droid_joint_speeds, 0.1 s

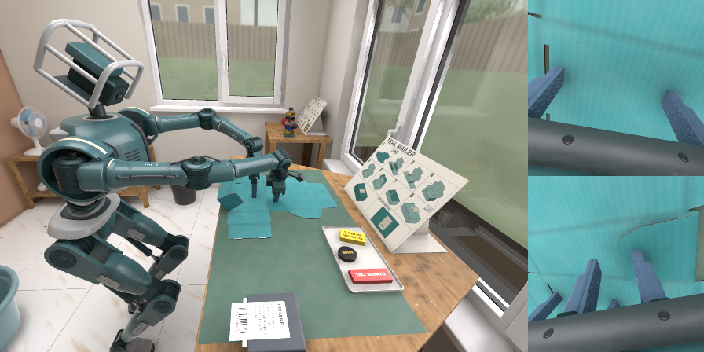R joints 86 0 -86 27 -76 79 -154, 635 -17 811, 1 37 -93, -3 -93 -37, 36. L joints 96 16 -106 68 -80 78 -132, 553 78 795, 1 0 -100, -5 -100 0, 109. Torso joints 260. Base. Camera 460 -865 1329, 13 89 -44, 99 -13 3

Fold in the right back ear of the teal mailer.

[0.33, -0.15, -0.24, -0.16, -0.19, 0.46, 0.14, 0.67, 0.03, 0.01, 0.01, 0.03, 0.01, 0.02, 0.02, 0.00, -0.001, 0.000, 0.000, 0.00]
